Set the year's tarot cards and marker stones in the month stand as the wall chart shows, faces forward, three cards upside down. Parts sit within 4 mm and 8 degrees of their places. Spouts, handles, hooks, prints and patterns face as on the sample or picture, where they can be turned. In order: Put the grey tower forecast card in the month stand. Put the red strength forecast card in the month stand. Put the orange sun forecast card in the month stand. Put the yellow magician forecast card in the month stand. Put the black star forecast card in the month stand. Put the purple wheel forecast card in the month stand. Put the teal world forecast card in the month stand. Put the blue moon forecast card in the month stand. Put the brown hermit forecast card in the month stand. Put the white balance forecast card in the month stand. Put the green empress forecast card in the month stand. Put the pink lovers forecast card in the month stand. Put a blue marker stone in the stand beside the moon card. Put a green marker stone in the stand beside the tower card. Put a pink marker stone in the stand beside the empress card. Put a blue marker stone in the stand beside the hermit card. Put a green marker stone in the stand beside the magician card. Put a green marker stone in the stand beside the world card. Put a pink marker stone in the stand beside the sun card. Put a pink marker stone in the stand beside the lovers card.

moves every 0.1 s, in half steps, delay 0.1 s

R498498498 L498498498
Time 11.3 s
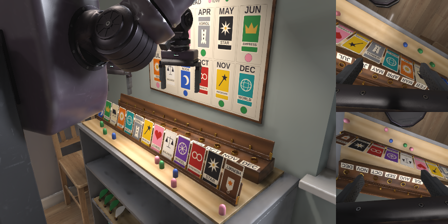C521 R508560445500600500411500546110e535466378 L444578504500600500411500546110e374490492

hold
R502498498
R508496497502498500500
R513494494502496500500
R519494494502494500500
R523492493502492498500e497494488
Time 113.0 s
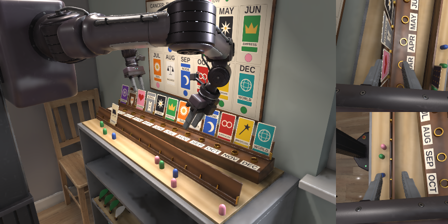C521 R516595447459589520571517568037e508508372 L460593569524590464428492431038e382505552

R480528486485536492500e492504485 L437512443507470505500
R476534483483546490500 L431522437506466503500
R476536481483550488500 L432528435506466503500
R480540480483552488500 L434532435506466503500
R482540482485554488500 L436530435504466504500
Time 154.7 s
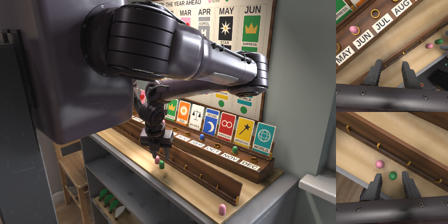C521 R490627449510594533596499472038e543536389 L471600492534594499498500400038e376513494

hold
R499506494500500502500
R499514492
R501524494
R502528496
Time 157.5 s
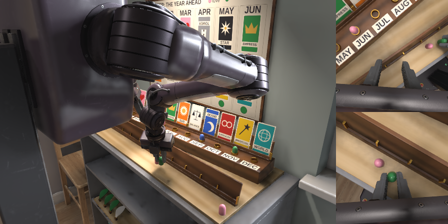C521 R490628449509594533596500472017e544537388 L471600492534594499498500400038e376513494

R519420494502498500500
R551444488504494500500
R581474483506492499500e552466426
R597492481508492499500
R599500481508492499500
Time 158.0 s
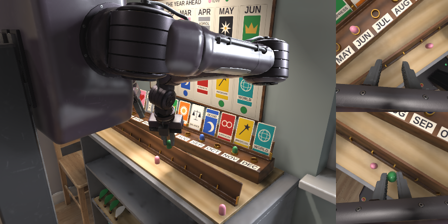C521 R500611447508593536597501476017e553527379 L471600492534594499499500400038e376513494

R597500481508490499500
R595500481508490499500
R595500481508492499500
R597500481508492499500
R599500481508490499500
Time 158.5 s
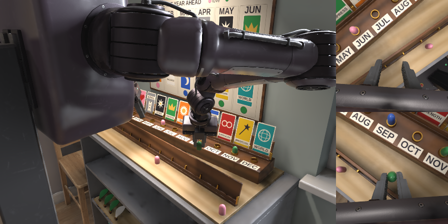C521 R527612443506590543599501484017e561523353 L471600491534594499498500400038e376513494

R599500481508490499500
R599500481510492499500
R597500483510492497500e497488458
R597502481508492497500
R593502482508492497500
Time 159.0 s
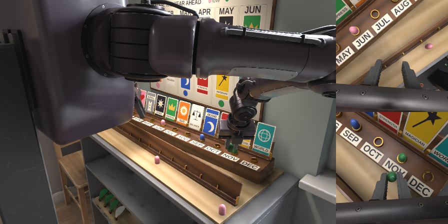C521 R554612438502587550600501493017e561520335 L471600491534594499498500400038e376513494

R577512485506494499500
R557522488504496500500
R529524493
R508516497502498498500
R498506500
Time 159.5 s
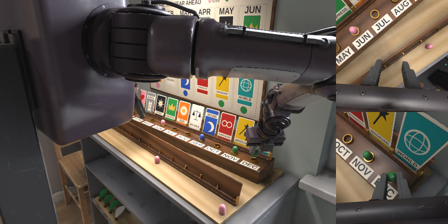C521 R573616435500584554600501498017e561521332 L472600491534594499498500400038e376513494

hold
hold
hold
hold
hold
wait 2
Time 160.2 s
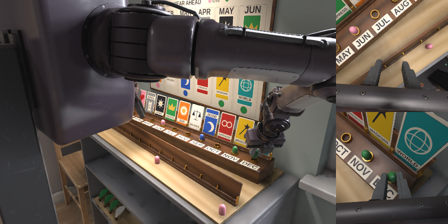C521 R573617436501584554600500499017e561522332 L471600491534594499498500400038e376513494

hold
R498502498
R498506496
R498508496
R498508498
R498506498
R499504494
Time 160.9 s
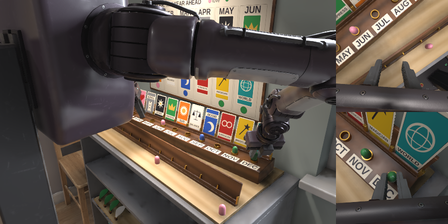C521 R573619435501584554600500499017e561523333 L471600491534594499498500400038e376513494

R499502494496500500500
R497502494490500501500
R498502500480500500500
R498504502472500501500
R498506502474500501500
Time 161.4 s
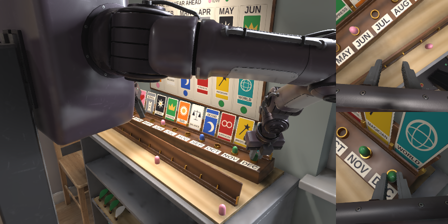C521 R573620435500588548600500499017e561522337 L471600491534594499499500400038e376513494

R498504502482500500500
R498502500490500499500
R498500498
hold
hold
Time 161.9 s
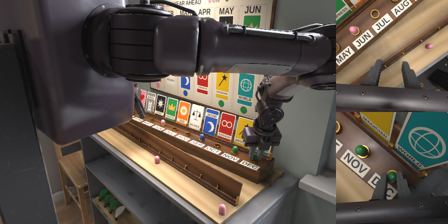C521 R573622436501594534600500498017e562521346 L471600491534594499498500400038e376513494

R498500498500500502521
L498498498500502500500
R498500498500502500500
hold
hold
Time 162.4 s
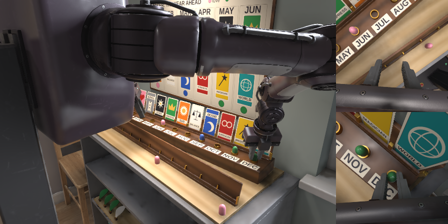C521 R573622436500594534600500498017e562521346 L471600491534594499498500400038e376513494

R500496500
R500486498
R498474498500498500500
R493458493 L500500498500498500500
R486448481498500500500 L499502494
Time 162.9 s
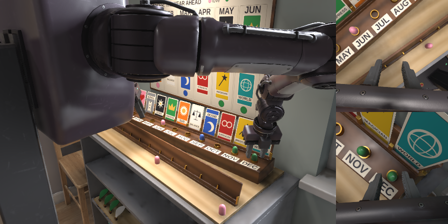C521 R573619436500594534600500498038e562520346 L471600491534594499498500400038e376513494

R465466456492500499500 L507512475500490504500
R444494430486500500500e499486472 L515524456499482506500
R435508419482500502500e499488472 L522534445497478508500
R435510419482500502500 L524536441497474508500e579510523
R434512417482500500500 L523536439497474508500
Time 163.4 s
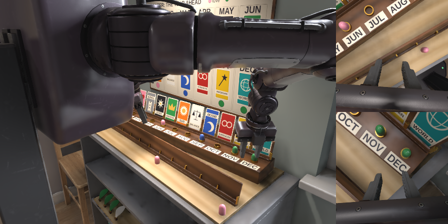C521 R562613423500597525600500498038e562515337 L475605484530595501510498400038e385515497

R433510419484500500500 L523536439499474508500
R430510417482500502500 L523538439499474508500
R433508419482500502500 L523536439499474508500
R435512421482500500500 L523540439499472508500
R439518424484500500500 L524542441499474508500
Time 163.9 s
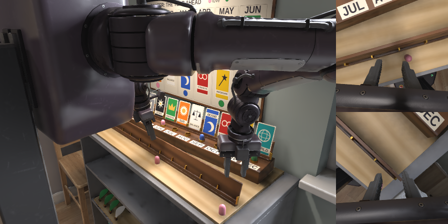C521 R544616400500600509600500498038e560515329 L482616467521598506534498406038e409520501

R456534447488500501500 L515542456501480506500
R475548471494500501500 L507540473500488504500
R487544487 L501528490
R494528497 L498510498
R496512500
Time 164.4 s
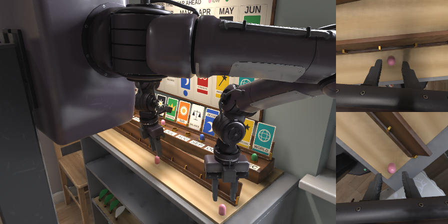C521 R535626388500600500600500498038e560520328 L486627457515599509548501412038e426528498

hold
hold
hold
hold
R498500500
L498500502
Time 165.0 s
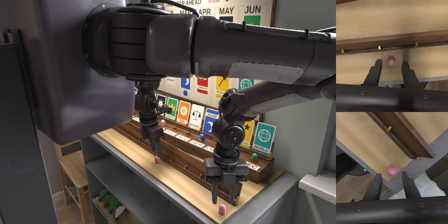C521 R534627388500600500600500498038e560520329 L486627457515598509548500412038e425528498

L496500502
hold
hold
hold
R498506498 L498506500e504498500
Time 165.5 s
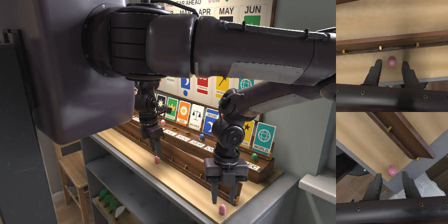C521 R534628388500600500600500498038e560520329 L486627458515598509548500412038e425528498

R498514498 L498516500e508502497
R498524498 L498524500
R498528500 L496530498
R498524500 L498526500
R498516500 L498516498500498498500
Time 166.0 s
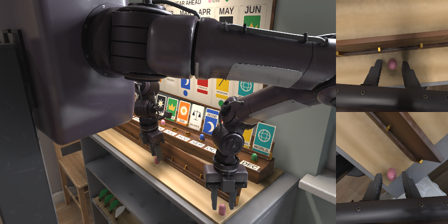C521 R534633388500600500600500498038e560523331 L486633458515599509548500412038e426530497

R498508498 L496506498
L496502500500500500500
L498500500
R498498500
hold
hold
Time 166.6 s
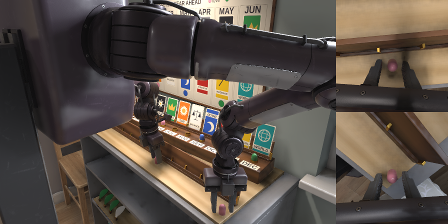C521 R534635388500600500600500498038e560524331 L486635458515598509548500413038e426531497

R498498500
R496498502
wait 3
R498498498500500500462 L498498500500500500462
hold
hold
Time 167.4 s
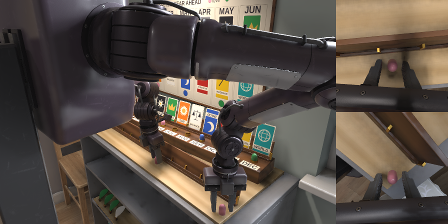C521 R534635388500600500600500498038e560524331 L486634458515598509548500412038e426531497

hold
hold
hold
hold
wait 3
R498486500e502490504 L498486498
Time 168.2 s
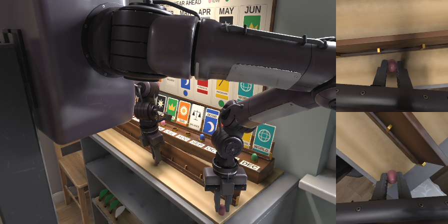C521 R534635388500600500600500498017e560524331 L486634458515598509548500413017e426531497

R498470500e502480504 L498470498
R498446498e499476492 L498448500
R496428502 L496430504
R497426527 L492424523500506498500
R494434553504500500500 L487432548500512496500
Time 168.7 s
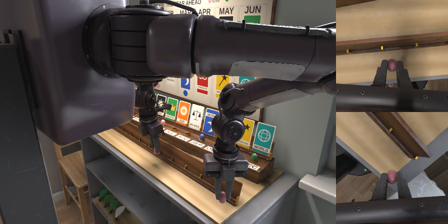C521 R534622389500600501600500498017e560519329 L486622459516598508548500412017e424526499

R489450580506500499500 L483452568499516494500
R486466594508500499500 L481468579501520492500
R487474600508500499500 L481474581501520490500
R489474600510500499500 L481474579501520492500e419476497
R489474596510500501500 L482474576501520492500
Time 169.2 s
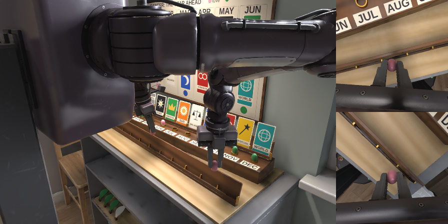C521 R532611413500600507600500498017e562515344 L481611479523597505533497406017e403518501

R491474596510500501500 L484474576503520492500
R491474596510500499500 L482474576503520492500
R491474596510500499500e486490574 L483472578503518490500
R489474596510500499500e482486570 L483474578503518492500
R491472596510500499500 L484474576503520492500
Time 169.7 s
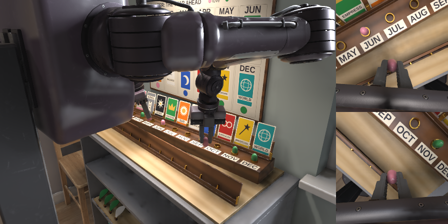C521 R529604440500599515600500498017e560513364 L476604500532595502515497401017e385514497

R492474591508500501500 L484474572503520492500
R493476583508500501500 L485476566505516491500
R493482561508500499500 L489480549503512494500
R496486539 L493486531502508496500
R500492514 L497492512
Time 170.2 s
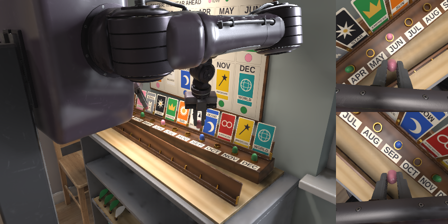C521 R526599462500598522600500498017e554511380 L473598518539592499499500400017e378513494

R500496500502500500500 L500496500502500500500
hold
hold
hold
hold
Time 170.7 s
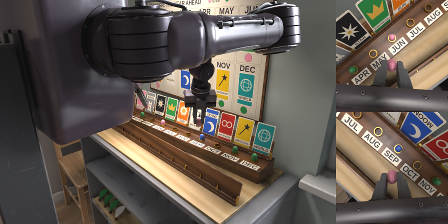C521 R526598463500597523600500498017e553511381 L473598519539592500499500400017e377513494

R500500496
R501500494 L499498494
hold
hold
hold
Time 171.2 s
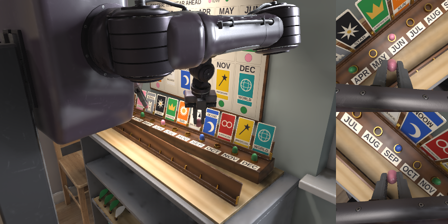C521 R527598463500597523600500498017e553511381 L472598519539592500499500400017e377513494

hold
B500503500
B501511500
B502522500
B502533500
B502541500
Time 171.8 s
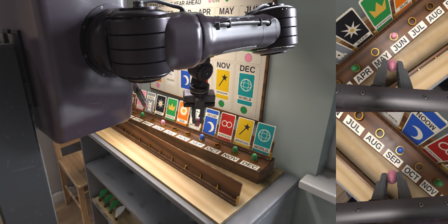C521 R525598465500597523600500498017e550511385 L470597522539592500499501400017e374513498

B503547500
B504550500
B504550500
B503546500
B503540500
